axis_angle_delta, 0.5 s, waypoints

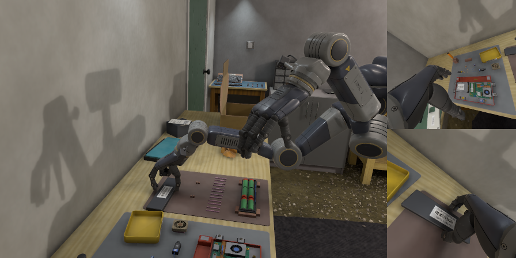R 681 -451 28, -2 1 -100, 83 -56 -2, 64, tips 15 7 124, 24 86 125, 7 86 125, -10 40 66, -21 39 60. L 568 -34 327, 0 0 -100, -100 0 0, 96, tips 15 12 123, 21 -106 124, 4 -106 125, -13 -107 122, -28 -104 102. Base. Camera 939 497 572, -34 -89 -32, -94 35 2

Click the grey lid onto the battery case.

right position: 0.1 0.1 -1.3; rotation: -0.53 -0.75 0.40 0.1; gripper: 6.3; thumb: 0.0 0.0 0.0; index: 0.0 0.0 0.0; middle: 0.0 0.0 0.0; ring: 0.0 0.0 0.0; little: 0.0 0.0 0.0
left position: 0.0 0.0 0.0; rotation: -0.73 -0.68 0.01 0.1
base: 0.0 0.0 0.0
